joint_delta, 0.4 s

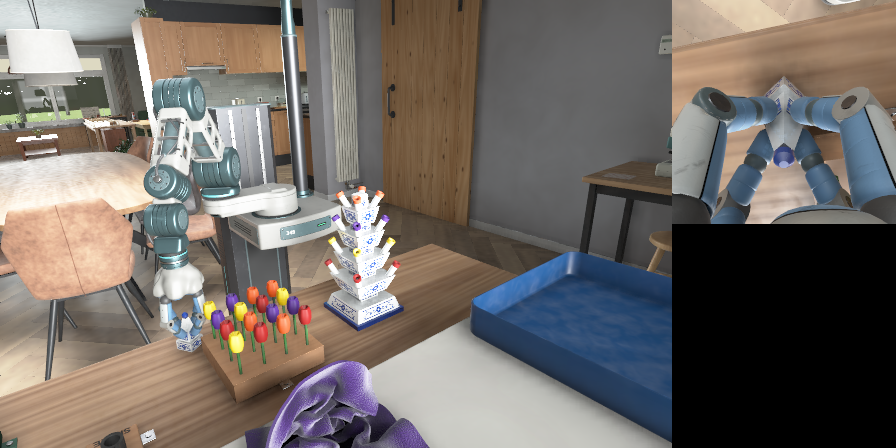R joints 95 -58 36 116 0 29 -72, 321 -381 791, 0 0 -100, 83 56 0, 21, tips 0 -21 158, 21 0 158, 0 20 158, -20 0 158. Torso joints 583. Base. Camera 1204 -551 1306, -78 53 -32, 57 82 -5

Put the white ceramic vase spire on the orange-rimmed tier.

R500500466507500527500482t500513494i481500491m500481491r515500492 B500500500
